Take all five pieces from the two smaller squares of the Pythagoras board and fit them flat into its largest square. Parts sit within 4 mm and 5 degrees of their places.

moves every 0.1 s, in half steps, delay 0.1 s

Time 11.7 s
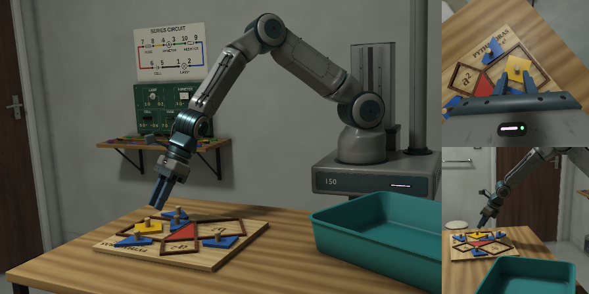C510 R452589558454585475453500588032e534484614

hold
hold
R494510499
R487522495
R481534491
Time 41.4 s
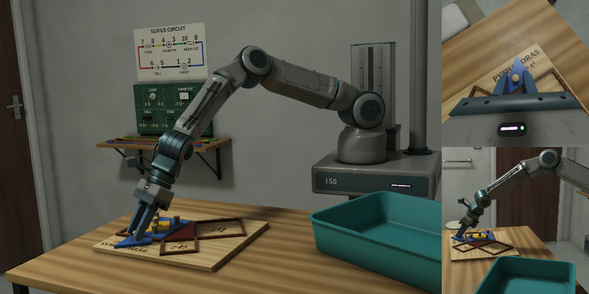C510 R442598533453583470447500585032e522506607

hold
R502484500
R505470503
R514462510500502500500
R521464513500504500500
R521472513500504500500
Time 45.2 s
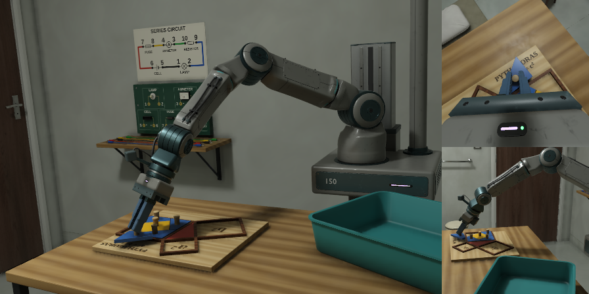C510 R442594533453583470447500585014e523504608

R498514501
R500514500
R500510500
R500508500
hold
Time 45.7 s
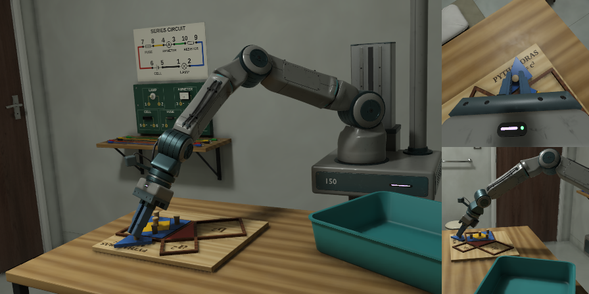C510 R442597533452583471448500585014e522505607

hold
hold
R500500500500500500518
hold
hold
hold
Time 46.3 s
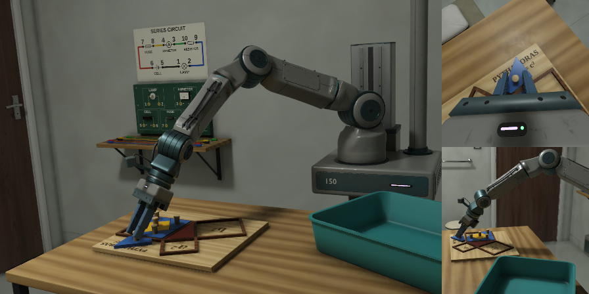C510 R442598533452583471448500585030e522506607

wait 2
R502484500
R505470503
R514462510500502500500e511468515
R521464513e515462516
R523472514e515464514
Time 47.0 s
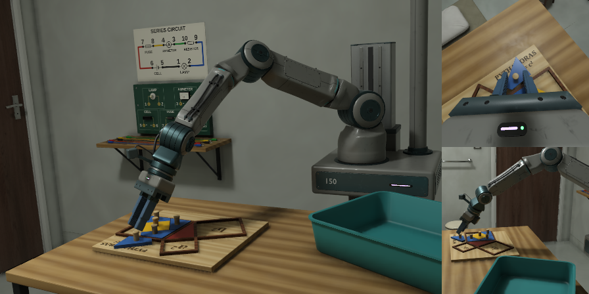C510 R444592534452583471448500586032e523502608

R520484511e512474509
R511494507500502500500e507486504
hold
hold
R495510497
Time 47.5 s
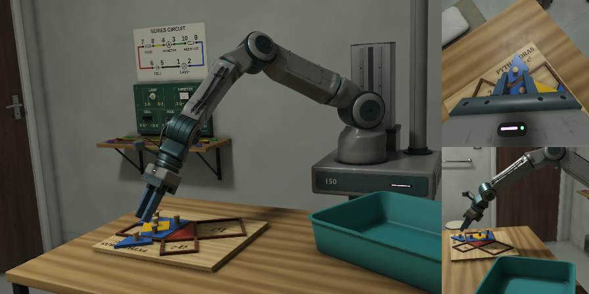C510 R447589536452583471449500586032e526496610

R488522491
R480532487
R479534487
R482530490
R487520493
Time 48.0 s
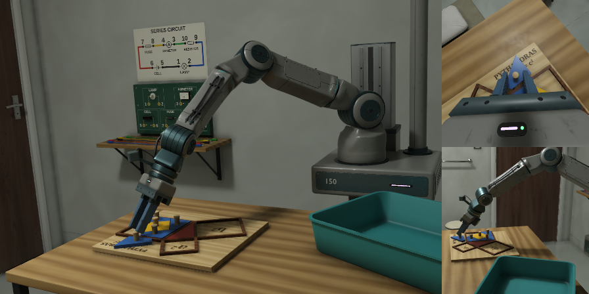C510 R443595534452583471449500586032e523503608

R495510497
hold
hold
R500500500500500500468
hold
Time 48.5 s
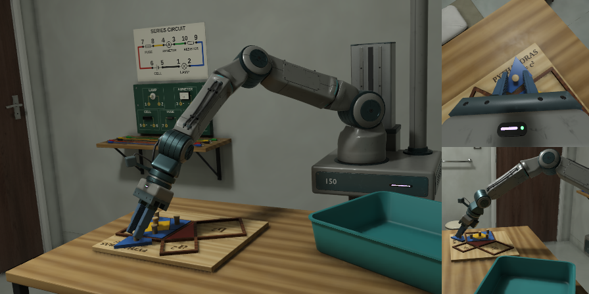C510 R442597533452583471449500586027e522506607

hold
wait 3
R500488500
R500476500
R502466500500498500500
R502472500
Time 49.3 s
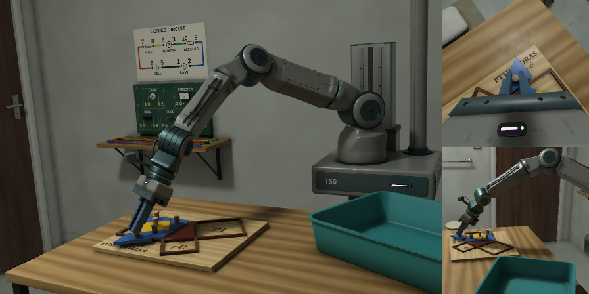C510 R442594533452583471449500586014e522505607

R502492500
R502514499
R500516498500498500500
hold
R500500502
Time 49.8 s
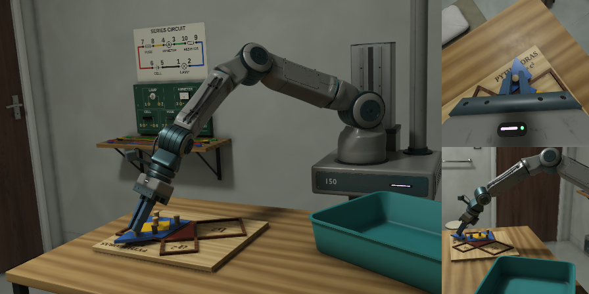C510 R442594533452583471448500585014e523504608

hold
hold
R500504500500502500500
R500510500
R500514500
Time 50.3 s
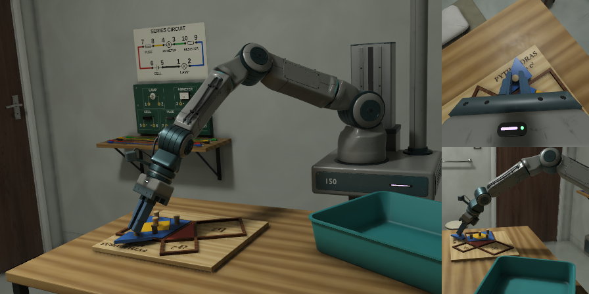C510 R442595533452583471448500586014e522504608

R500514502
R500510500
R500508500
hold
R500502500
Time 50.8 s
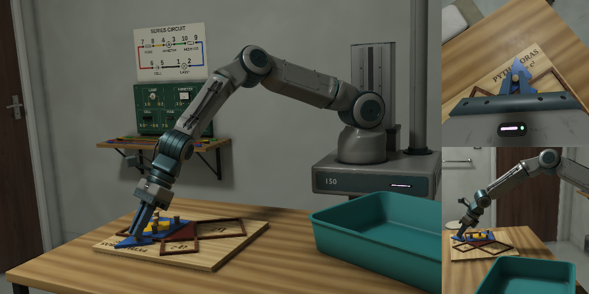C510 R442597533452583471448500586014e522506607

hold
hold
R500502500500500500518
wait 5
R502484500
R505470503
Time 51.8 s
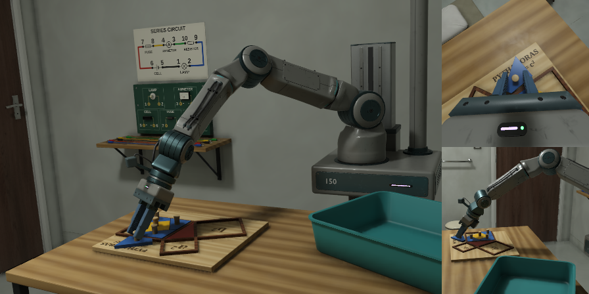C510 R442598533452583471448500586032e522506607

R514462510
R521464513
R523472514
R520484511
R511494507
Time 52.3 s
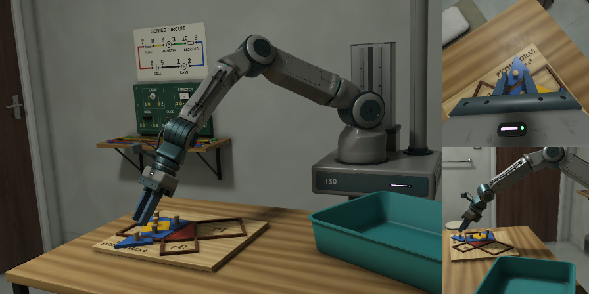C510 R446590535452583471448500586032e525498609

hold
hold
hold
R493510496
R486522490
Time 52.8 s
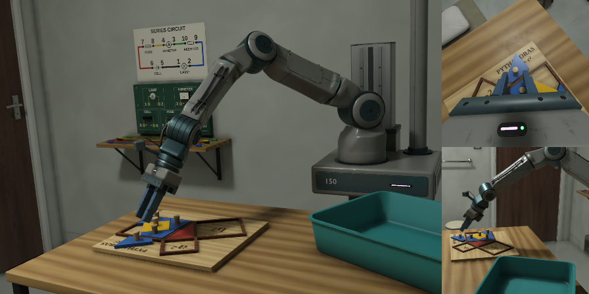C510 R447589536452583471448500586032e526496610

R480534487
R480536487
R484528490
R487518493
R493510496
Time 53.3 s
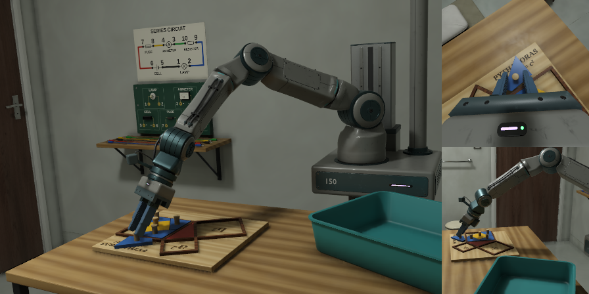C510 R443597533452583471448500586032e523504607

hold
hold
R502498500500500500468
hold
R500500500
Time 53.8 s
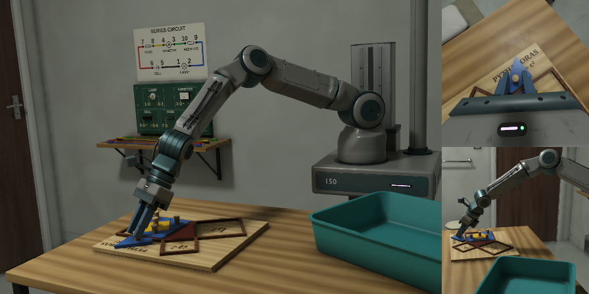C510 R442597533452583471448500586027e522506607

hold
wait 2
R500488500
R500476500
R500468500
R502472500
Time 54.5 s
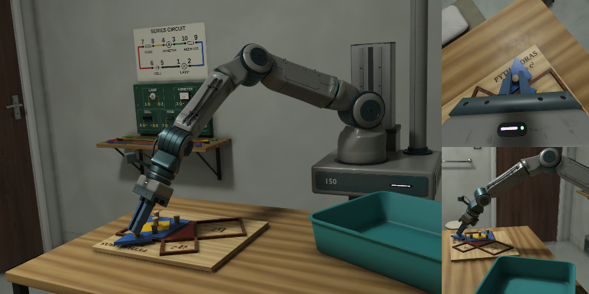C510 R442594533452583471448500586014e522504607

R502492500500498500500
R500514500
hold
R500506500
hold
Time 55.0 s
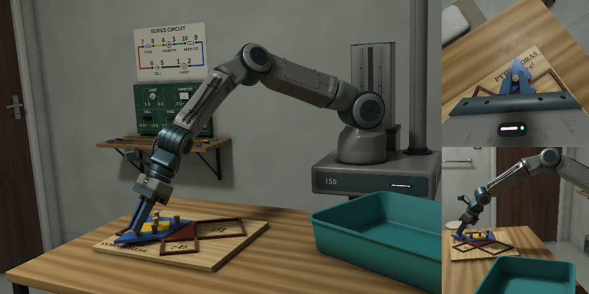C510 R442594533453583471448500585014e522504608

hold
R498506500
R498512500
R498514500
R500514500
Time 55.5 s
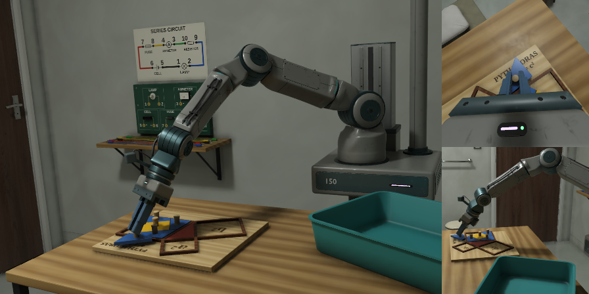C510 R442596533453583471448500585014e522505607

R500510500
R502508500
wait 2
R500502500
hold
R500502500500500500518
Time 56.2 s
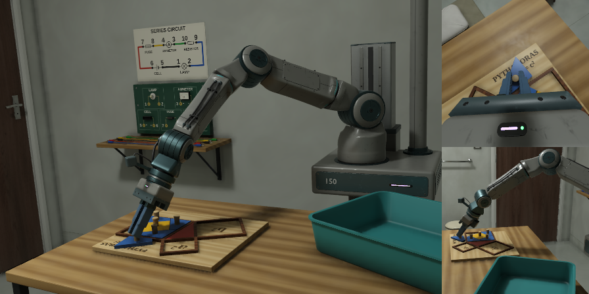C510 R442597533452583471448500585014e522506607

hold
hold
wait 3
R500486500
R500468500
R507446504
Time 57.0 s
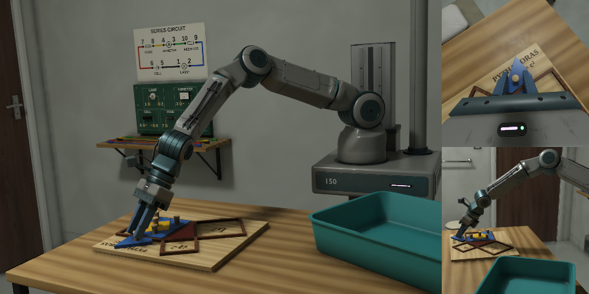C510 R442597533452583471448500585032e522505607

R518432510500500500540
R534426520502500500540
R545430527500500500540
R546440530500500500540
R541452526500500500534
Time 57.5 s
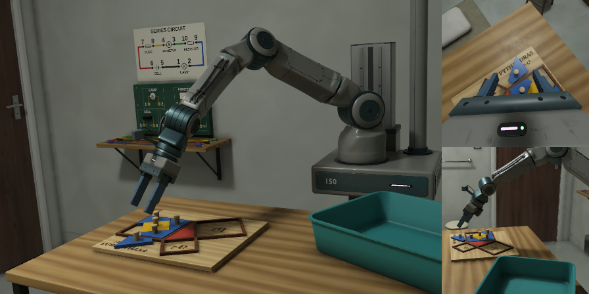C510 R448580536452583471448500585076e528491612

R531466518
R518478510e512480517
R509490506
hold
hold
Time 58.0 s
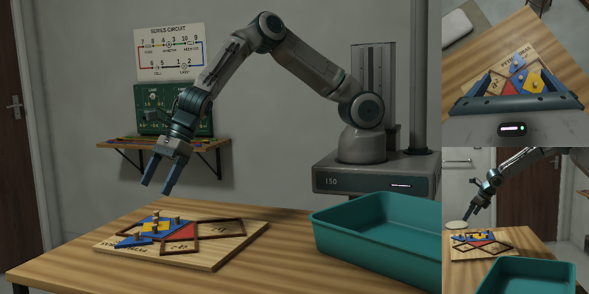C510 R455572541452583471448500585110e534482617

hold
R492502490500514498500
R488506481500528500500
R488508474500536500500
R489510479501538502500
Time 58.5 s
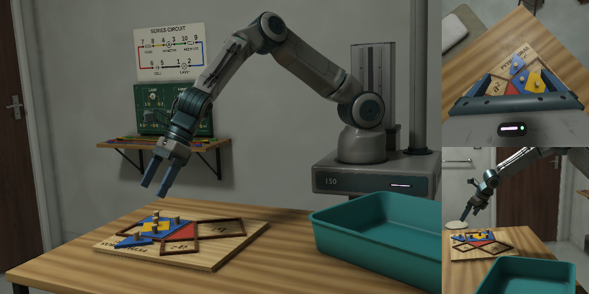C510 R454573538449583477459500591110e535483613

R490510483501540502500
R492512482502540500460
R492514484500540500460
R491516487500540502460
R493516488501540502462
